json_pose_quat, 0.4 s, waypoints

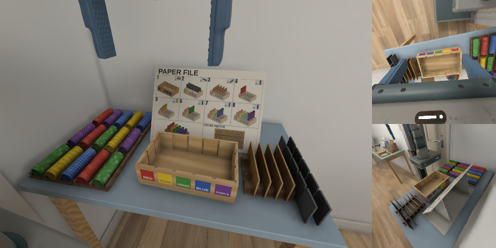R 259 -236 401, 0 0 -100, 0 100 0, 110. Camera 95 -321 427, 80 26 -54, 30 -95 -1
{"arm": {"position": [0.259, -0.236, 0.401], "rotation": [0.000, 0.000, -1.000, 0.000], "gripper": 0.110}}

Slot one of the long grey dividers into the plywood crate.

{"arm": {"position": [0.270, -0.250, 0.388], "gripper": 0.076}}
